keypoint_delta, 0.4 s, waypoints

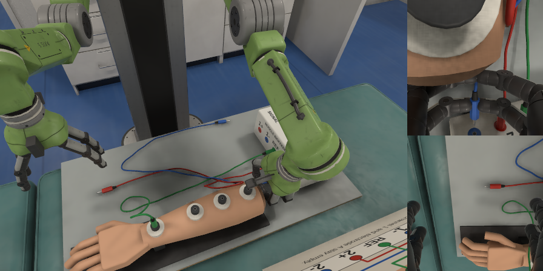R -290 452 300, 0 100 0, 93 0 37, 126, tips 18 -74 147, 18 74 147, -18 74 147, -18 -74 147. L 154 573 332, -11 94 31, -33 -33 89, 0, tips 18 7 131, 18 -4 130, -18 -10 129, -18 10 128. Base. Camera 612, 0 76 65, 100 0 0

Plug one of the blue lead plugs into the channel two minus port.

R500501500500499500500499500 L502500501499498504502501496t500481484i500527476m500526479r500474480 B500500500
